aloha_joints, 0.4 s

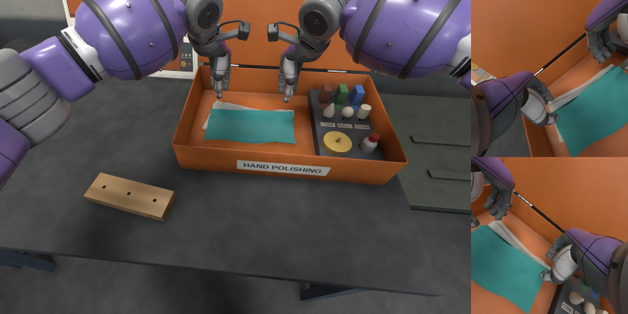R joints 113 34 -86 83 65 -72 53, 624 -125 96, -18 2 -98, 98 0 -18, 29, tips 15 25 124, 21 69 126, 4 69 125, -12 69 122. L joints 106 19 -73 72 58 -77 41, 639 36 96, -18 2 -98, -97 18 19, 30, tips 15 -24 125, 21 -69 125, 4 -69 125, -12 -69 121. Torso joints 395. Base. Head 0 54. Camera 171 0 445, 59 0 -81, 0 -100 0
[1.849, 0.326, -1.277, 1.248, 1.007, -1.346, 0.709, 0.31, 0.015, -0.024, 0.125, 0.021, -0.069, 0.125, 0.004, -0.069, 0.125, -0.012, -0.069, 0.121, 1.975, 0.590, -1.508, 1.451, 1.137, -1.260, 0.921, 0.30, 0.015, 0.025, 0.124, 0.021, 0.069, 0.126, 0.004, 0.069, 0.125, -0.012, 0.069, 0.122, 0.395, 0.000, 0.000, 0.000, 0.000, 0.943]

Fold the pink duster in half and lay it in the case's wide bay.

[1.864, 0.351, -1.265, 1.294, 1.007, -1.368, 0.721, 0.55, 0.015, -0.011, 0.125, 0.021, -0.082, 0.125, 0.004, -0.083, 0.125, -0.012, -0.083, 0.121, 1.997, 0.591, -1.500, 1.479, 1.128, -1.288, 0.939, 0.56, 0.015, 0.010, 0.124, 0.021, 0.083, 0.126, 0.004, 0.083, 0.125, -0.012, 0.082, 0.122, 0.395, 0.000, 0.000, 0.000, -0.001, 0.942]
